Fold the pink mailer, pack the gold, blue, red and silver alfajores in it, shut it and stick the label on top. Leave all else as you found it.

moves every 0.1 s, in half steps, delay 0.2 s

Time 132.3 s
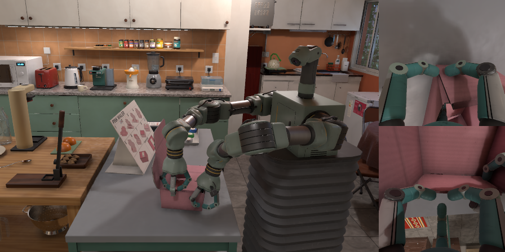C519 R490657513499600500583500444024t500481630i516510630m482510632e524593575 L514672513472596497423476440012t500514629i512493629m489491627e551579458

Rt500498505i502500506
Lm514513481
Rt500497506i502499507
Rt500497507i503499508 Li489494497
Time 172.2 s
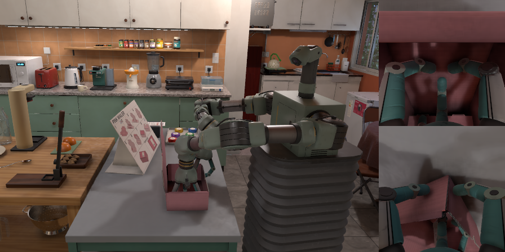C519 R513668570482598491558503419051t500468637i526515636m467519645e522608647 L500676533500600500417500444024t500520632i517490633m482490633e539587482

R497508516519440518500m504498499
R495508513515444517500i499499499
R490506508511458515500t500501499
R487504503507476508500i498499498m505499498
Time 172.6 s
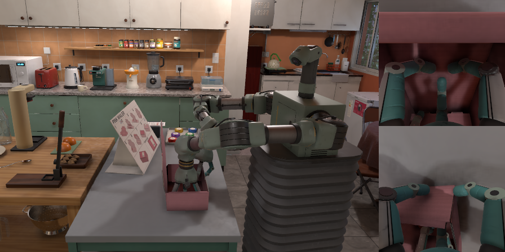C519 R513670573475597498580519443051t500468637i526515635m467518645e520603643 L500676533500600501417500444024t500520632i517490633m482490633e539587482

R487504501t500497499i505503501m504500490 Lm498499503
Rm504499488
R496502501m503498488
Rm504497491
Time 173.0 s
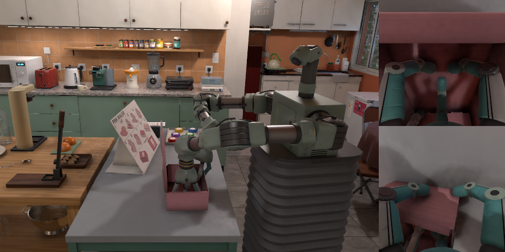C519 R511671573471596498586525456052t500467636i526515635m468519641e520601643 L500676533500600501417500444024t500520632i517490633m482490633e539587482

Li504493506
R500498500500500500500 L500498500500500500500
Rm504498499
Rm504498500 Lm499499503
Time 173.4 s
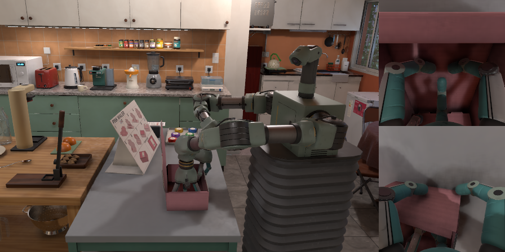C519 R510671573471596498586525456055t500465636i530517636m469518631e520601643 L500676533500600500417500444024t500520632i517490633m482490633e539587482

Rm504498502 L504502501i504495504
Rm503497503 Lm499500501
Rm503497503 L508510500i503496502m499501500
R505500503500502500500m503498503 L512524501i503497502m500501500
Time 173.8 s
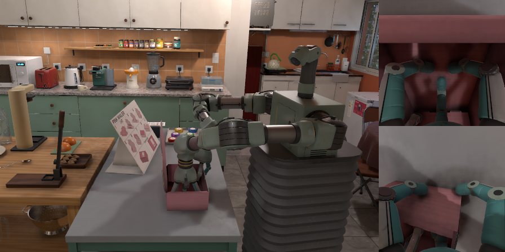C519 R510671573471596498586525456054t500465636i530517636m470518632e520601643 L500676533500600500417500444026t500520632i518488635m482489635e539586482

R505500505 L514534501i503498502m500501499
L513534499
Rm503499501
Lt500501501i503496504m500498502
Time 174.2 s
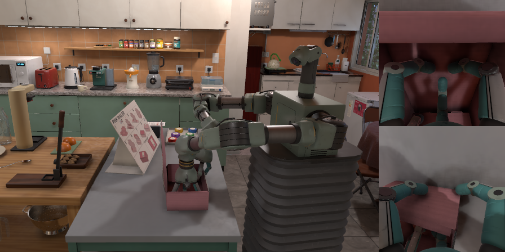C519 R511670574471596498586525456053t500465636i530517636m470516636e520601643 L500676533499600501417500444025t500520632i518490632m482491632e539586482

Lt500499500i498500501m503500500
Rm504500500 Lt500497499i495503498m506501498
Rt500501499i498499497m502501500 Lt500494498i492505496m509503496
R502502502t500511497i491494497m500501500 L509526498t500494498i491505496m509503496
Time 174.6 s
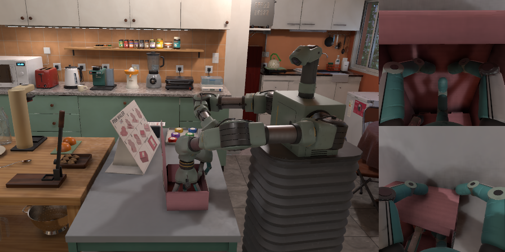C519 R511670574471596498586525456053t500465636i530517636m470516636e520601643 L500677533499600501417500444024t500520631i518490631m482492631e539587482

R505502503t500512497i490494497m500501500 Lt500497500i495503499m505502498
Ri491494499 Lt500500503i499501502m501501502
Ri490494500 Lt500502505i502499504m497499504
R503502503i496498500 Lt500503505i504498505m496497505
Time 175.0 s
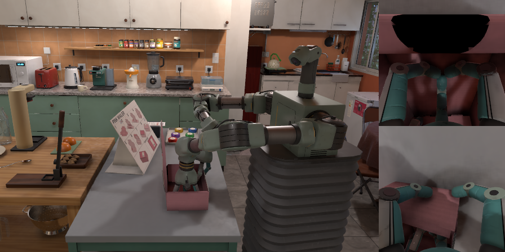C519 R511671574471596498586525456042t500475633i522513633m468517636e520601644 L500678533499600500417499444007t500513626i509495626m491495626e539588482

Rt500507500i495498500 Lt500504505i505497505m495497505
R502504502t500504500i497498500 Lm494496505
R502504502 Lt500505505i506496505
R502504502t500501500 Lm493496505
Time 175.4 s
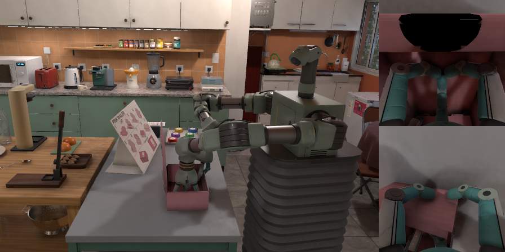C519 R511671574471596498586525456036t500479633i516509633m467517637e520601644 L500678533499600500417499444007t500513627i509495626m491495627e539587482

R502504502t500502500 L510518500i507496505
L510502500t500505505
Rt500502500 L510480500
Rt500502497i492496495m512495497 L506448499t500505505i506496505m494496505
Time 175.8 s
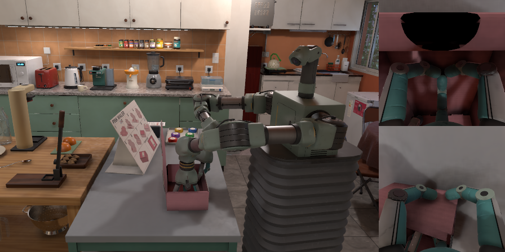C519 R511671575471596498586525456031t500483633i514507633m467517636e520601644 L500678533499600500417499444009t500514627i510495627m490495627e539587482

Rt500508493i484491488m522490491 L498412500
Rt500514489i478488480m529484483 L490382516
Rt500510493i484494487m523487487 L485372540i501499501m499499501
Rt500509496i486496492m517489486 L482398576
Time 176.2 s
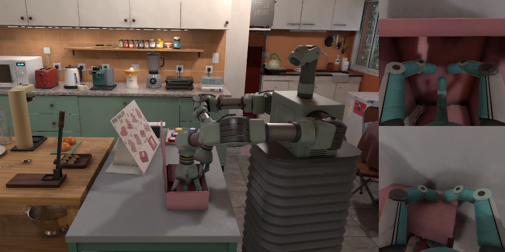C519 R511672575471596498586525455020t500486630i509502629m472515635e520602644 L500669533500600500417500444022t500519632i516491632m484491632e539583481

Rt500506499i488496495m511493491 L480436610
Rt500507498i488496494m512492490 L480470631
Rt500507497i488496493m511494493 L478482640
Rt500504499i492499496m506497496 L479486643
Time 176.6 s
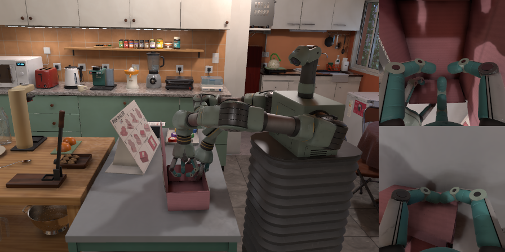C519 R511672575471596498586525455011t500490629i506500629m479511632e520602644 L497654546500600500417500444023t500520633i517490632m483490633e539573490

Rt500501500i495500499m502499498 L482486639
Rt500500501i497501500m501499499 L490488604
Rt500499501i498502500m500500499 L496492558
Ri499502500
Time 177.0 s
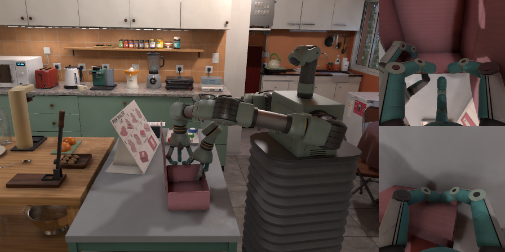C519 R511672575471596498586525456012t500490630i506501630m478512632e520602644 L493651570500600500417500444023t500520633i517490633m483490633e536575513

Rm502499499
Rt500499500i499501500m502499499
Ri499502500 L505498497
Rm501499499
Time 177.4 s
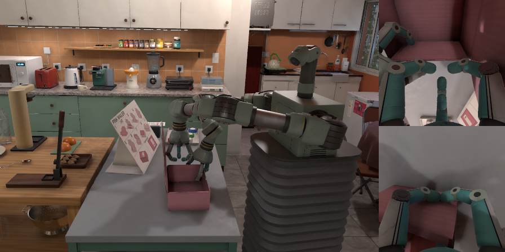C519 R511672575471596498586525456015t500489631i507502631m476514633e520602644 L492651574500600500417500444023t500520633i517490633m483490633e537577521

hold
Ri498501500m502499499
Rt500497501i507506501m513493500
R504496499i509508501m515491499
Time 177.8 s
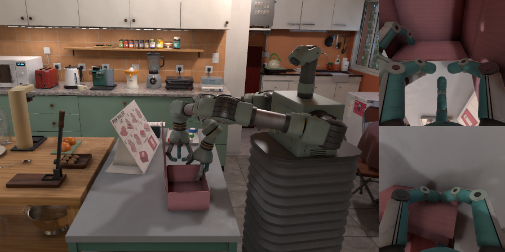C519 R511672575471596498586525456016t500488631i507502631m475514633e520602644 L492651574500600500417500444023t500520633i517490633m483490633e537577521

Rt500497501i509508501m516490498
Ri506507501m514492497
Rm513493495
Ri501503501m513494494
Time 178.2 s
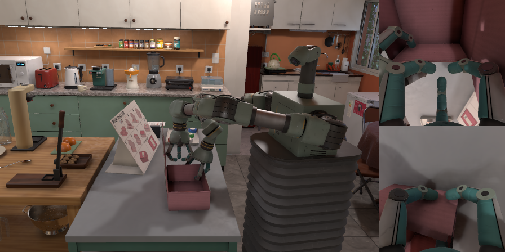C519 R511672575471596498586525456020t500484633i516508632m482509636e520601644 L492651574500600500417500444023t500520633i517490633m483490633e537577521

Ri499501500m513494492
Rt500502499i498500500
Ri497500500m513495491
Ri496500500 L503500497500498500500
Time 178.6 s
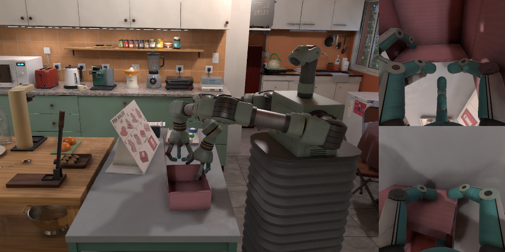C519 R511672575471596498586525455021t500483633i518510633m484508636e520601644 L492651574500600500417500444023t500520633i517490633m483490633e537577521

Rt500503499i495499500m513495490 L499508496500494500500
Rt500503498i495499499m513495489 L497516495498490500500
Ri494499498 L499522496
Rt500503498i494499498m513495488 L502522498
Ri494499498 L503520497
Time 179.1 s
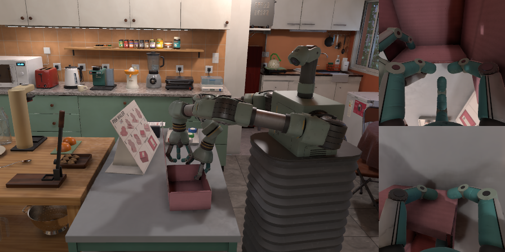C519 R511672575471596498586525455019t500483633i517509634m485508635e520601644 L492652574500600500419500442023t500520633i517490633m483490633e537578521

Rt500504499i494499498m514494488 L503516497
Ri494499498m514494488 Lt500501500
Ri493499497m514494488
hold
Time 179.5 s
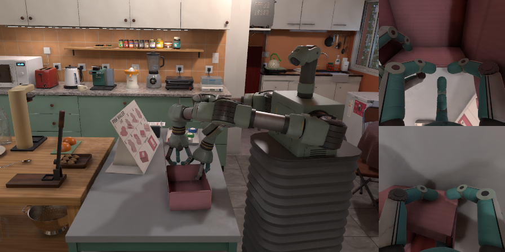C519 R511672575471596498586525455018t500484632i515508634m485509634e520601644 L491656574500600499420500441023t500519632i517490632m483490633e537580522

hold
R500496502500496500500t500502499i495499497m506497495
R499494504500492500500t500507496i489495493m510494493 Lt500502502i501501502
R499494506500492500500t500512492i482491486m517490487
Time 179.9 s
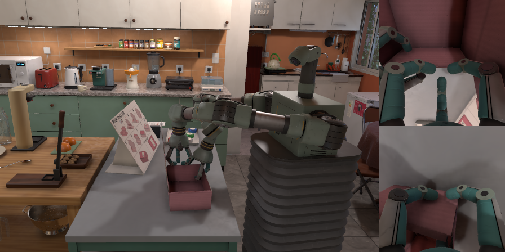C519 R511672575471596498586525456017t500484633i515508634m486509633e520602644 L492656574500600499420500441023t500519632i517490632m483490633e537580522

Rt500516488i479489482m522486480
R500496500t500513491i484494488 Lt500502502
Rt500510494i489498495m519487484
Rt500509495i489497493m518488486 L505508497i501500503
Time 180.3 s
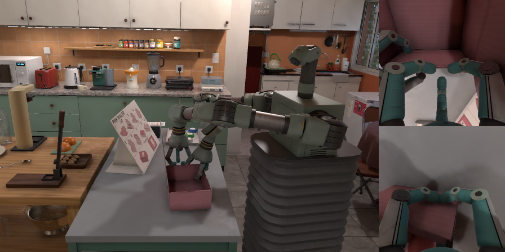C519 R511672576471596497588525459007t500489630i507501628m487509632e521601646 L491656574500600499420500440023t500520632i517490632m483490633e537580522

Rt500507496i490497494m516489488 L503512497
Rt500506496i492498495m514490489 L503520495t500502502
Rt500504497i495500497m512492491 L503530495i502500503
Rt500502498i497501498m510493493 L503538495
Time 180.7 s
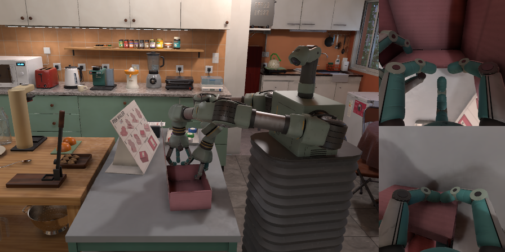C519 R511672576471596497588525459006t500490631i507501629m487509633e521601646 L492656574500600499420500440023t500520632i517490632m483490633e537580522

R500494498t500501498i498502499m508494494 L502544492t500502503
Rt500501499i499503500m507495495
Rt500500499i500503501m506495495 L503540495t500503505i502501506
hold
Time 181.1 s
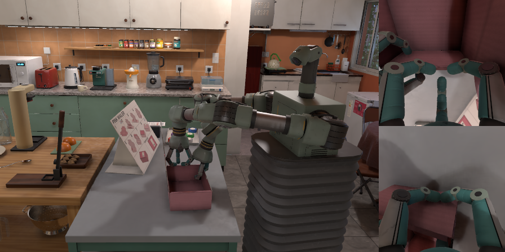C519 R511672576471596497588525459007t500489631i507501629m487509634e521602646 L492657573499600499420499440023t500519630i517489630m483490633e536581522

Rt500501499 Lt500504506
Ri498502499m507495494 Li503502507
Rt500503498i497501498m508494493 Lt500505507
Li503502508
Li504502508
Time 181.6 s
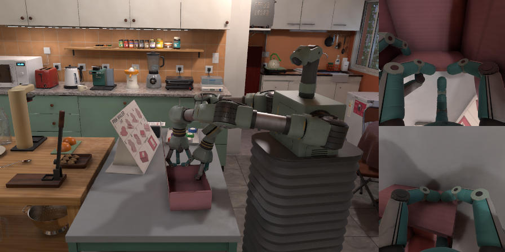C519 R511672576471596497588525459008t500488631i508502630m487508634e521601646 L491657573499600499420499440023t500518631i517489630m483490633e536582522

R496496499 Lt500506507
Lt500506508i504502509
Ri496501499
Lt500507508i505502509
Li505502508
Li506502508
Lt500507507
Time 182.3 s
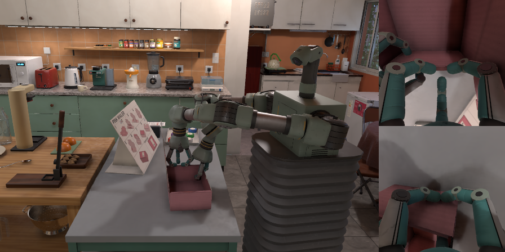C519 R511672576471596497588525459008t500489631i508502630m487509634e521601646 L492657573499600499420499440022t500519632i516490632m483490633e536581522

Rt500501499i498501499m504497497 Lt500508507
Rt500499500i500499500m501500500
Rt500498500i501501500m499501500 Li507502508
Rt500497500i503501500m498501500
Rt500496500i504503500m496501499 Lt500508507
Rt500494501i507505501m495502499 Li508501508
Ri506506502m497500499
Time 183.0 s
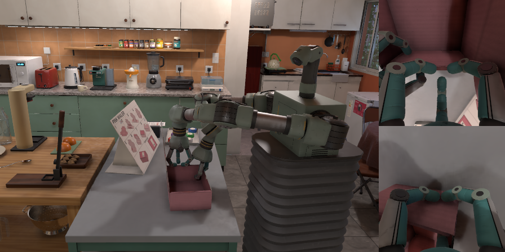C519 R510671576471596497588525459012t500486631i510503630m485510634e521601646 L492657573499600500420499440022t500519632i516490632m483490633e536582522

Rm499499499
Rm501499499
Rt500499501i502502501 Li509501509
hold
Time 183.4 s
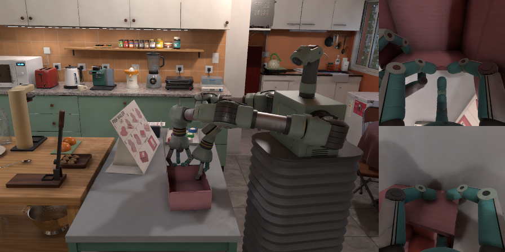C519 R511671576471596497588525459023t500481632i516509632m482511633e521601646 L492657573499600499420499440022t500519632i516490632m483490633e536582522

Rt500499500
Rm500499500 Lt500508506
Li510500509
R500490500
R504474499 Lt500508506
R506450499 Li511499509
R510430500
R512418501
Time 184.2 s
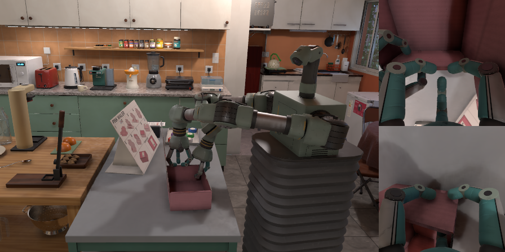C519 R511671576471596497588525459024t500480632i517510633m482510633e521600646 L492657573499600499420499440023t500520632i516491632m483490633e536582522

R514416501
R512432501 Li512498510
R506458499
R502482500 Lt500507506
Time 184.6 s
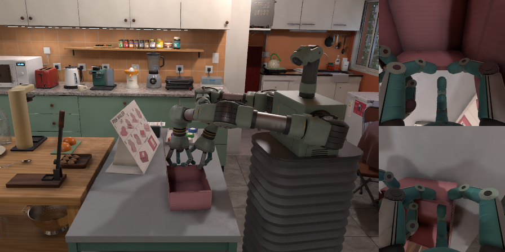C519 R513658576471596497588525459024t500480632i517510633m482510633e521592647 L492657573499600499420499440023t500520632i516491632m483490633e536582522

hold
Li513497510
hold
hold
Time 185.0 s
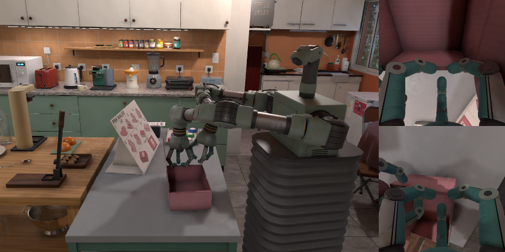C519 R514652576471596497588525459024t500480632i517510633m482510633e521589647 L492657573499600499420499440023t500520632i517491632m483490633e536582522

Li514497510
R497502497 Li514496510
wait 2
Li515496511
R498500500
Li515495511
Lt500506505
L501536496i516495511
L502522498
L502504498500500500500
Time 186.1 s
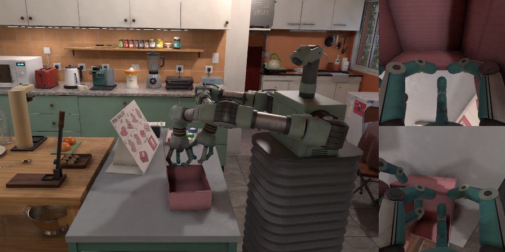C519 R514653576471596497588525459024t500480632i517510633m482510633e521589647 L492657573499600499420499440023t500520632i517491632m483490633e536582522

L502482500i516494511
L502466500i516494510
L506468499
L507476497502500500500t500501500i508496503
